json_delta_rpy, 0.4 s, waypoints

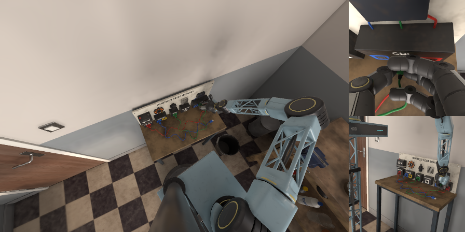R 521 584 63, -6 60 -80, 98 -12 -17, 11, tips 0 -30 180, 30 -19 146, 0 4 170, -30 -19 147. Base. Head 56 66. Camera -27 251 1132, 23 34 -91, 83 -56 0

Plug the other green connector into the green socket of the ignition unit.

{"arm": {"rotation": {"roll": 0.0, "pitch": -0.4, "yaw": 0.7}, "grip": 0.00, "thumb": {"thumb_x": 0.0, "thumb_y": 15.4, "thumb_z": -4.0}, "index": {"index_x": 0.0, "index_y": -0.2, "index_z": -0.3}, "middle": {"middle_x": 0.0, "middle_y": -16.8, "middle_z": -9.5}, "ring": {"ring_x": 0.0, "ring_y": 0.1, "ring_z": 0.3}}, "base": {"forward": 0.0, "left": 0.0, "turn_left": 0.1}}
